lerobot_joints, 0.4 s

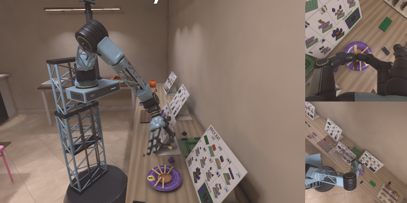R joints 34 58 42 119 53 -49 31, 760 -68 209, 54 -26 -80, -34 -94 8, 1, tips 0 -15 157, 30 110 168, 0 9 161, -30 112 168. Torso joints 719. Base. Camera 1153 -839 792, -50 80 -34, 85 53 -2
{"j1.pos": 34.1, "j2.pos": 58.1, "j3.pos": 41.9, "j4.pos": 118.6, "j5.pos": 53.0, "j6.pos": -48.6, "j7.pos": 30.8, "grip.pos": 1, "thumb_x.pos": 0.0, "thumb_y.pos": -15.3, "thumb_z.pos": 157.4, "index_x.pos": 30.3, "index_y.pos": 109.8, "index_z.pos": 167.8, "middle_x.pos": 0.0, "middle_y.pos": 9.5, "middle_z.pos": 160.8, "ring_x.pos": -30.3, "ring_y.pos": 111.5, "ring_z.pos": 167.8, "t1.pos": 719.0, "forward.pos": 0.0, "left.pos": 0.0, "turn_left.pos": 0.0}

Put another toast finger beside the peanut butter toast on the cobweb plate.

{"j1.pos": 30.6, "j2.pos": 68.4, "j3.pos": 38.1, "j4.pos": 106.1, "j5.pos": 58.5, "j6.pos": -54.2, "j7.pos": 33.4, "grip.pos": 0, "thumb_x.pos": 0.0, "thumb_y.pos": -13.3, "thumb_z.pos": 156.3, "index_x.pos": 30.3, "index_y.pos": 109.8, "index_z.pos": 167.8, "middle_x.pos": 0.0, "middle_y.pos": 6.2, "middle_z.pos": 159.1, "ring_x.pos": -30.3, "ring_y.pos": 115.8, "ring_z.pos": 164.4, "t1.pos": 719.0, "forward.pos": 0.0, "left.pos": 0.0, "turn_left.pos": 0.0}
